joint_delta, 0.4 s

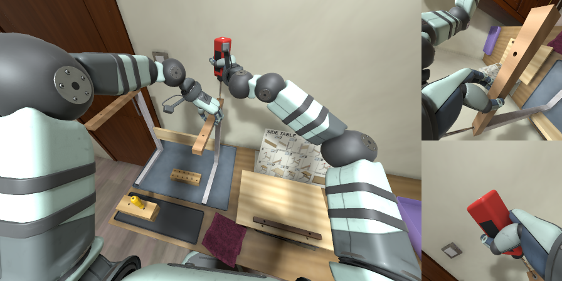R joints 98 18 108 82 30 45 5, 682 52 640, 56 82 -9, 83 -56 3, 6, tips 17 28 100, 18 49 102, 4 43 101, -10 50 101. L joints 145 0 1 81 -56 -40 -60, 532 47 487, 28 -6 -96, 20 98 0, 25, tips 13 -21 104, 20 -59 105, 5 -59 105, -8 -37 47. Torso joints 830. Base. Head 6 48. Camera 133 8 821, 67 6 -74, 10 -100 0

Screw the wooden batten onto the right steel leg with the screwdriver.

R496496491503494525503494t502534481i499477489m500496498r500497499 L501499499502500501499486t501483495i499507498m500508497r500500500 B500500500
